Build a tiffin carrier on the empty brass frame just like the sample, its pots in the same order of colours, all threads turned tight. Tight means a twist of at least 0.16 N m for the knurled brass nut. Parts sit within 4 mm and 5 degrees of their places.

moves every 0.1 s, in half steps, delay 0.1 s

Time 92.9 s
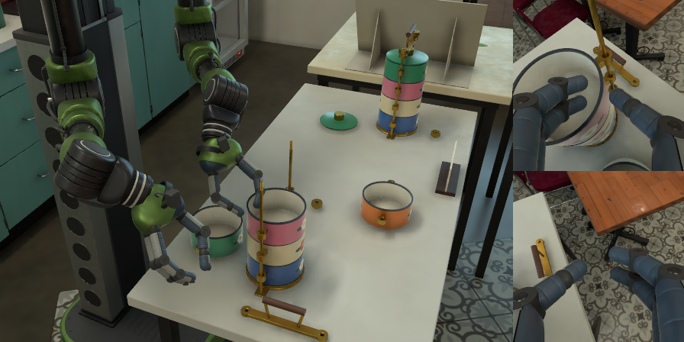C533 R472657418551572454434499425022t500480645i512519647m488519647e404625512 L492663472548560436413527460021t500520646i512481646m488481647e457626598

R518486590507490533500 L527436615473506509500
R521482603508486539500 L541450636470506509500
R523478607509484540500 L553460646469504511500
R521478606509482537500 L565474647470502512500
R520482604510478533500 L576484643472498513500
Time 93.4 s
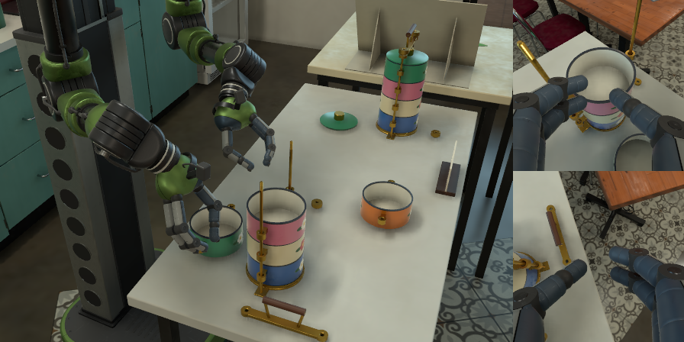C533 R475655436536585460442487420022t500480645i512519647m488519647e400625515 L498651495541551424409514461022t500520646i512481646m488481647e446624617

R517492608510474526500 L585496638476494514500
R513502609509472517500 L592504635482488516500
R507518617508468509500 L595514632489484517500
R501530622504466501500 L597520632496478518500
R494548628503462492500 L597524629505472517500
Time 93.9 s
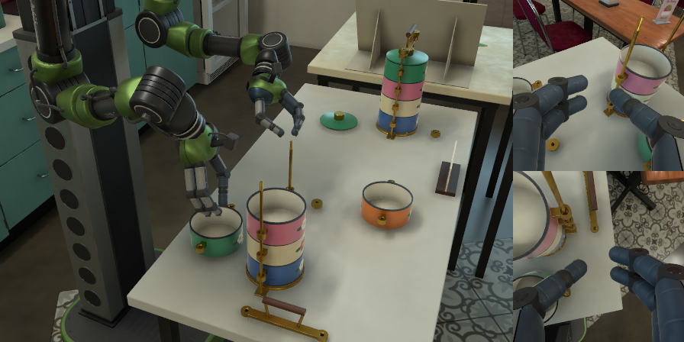C533 R479654459526592471460483410022t500480645i512519647m488519647e395624514 L516650524539543419410497456022t500520646i512481646m488481647e431622613

R488560633500460484500 L595526628511466519500
R479574634497456478500 L591524627516462518500
R474582634495454471500 L587522626521458519500
R466590628490450464500 L578518627525452517500
R462592623488448460500 L571512627528448517500
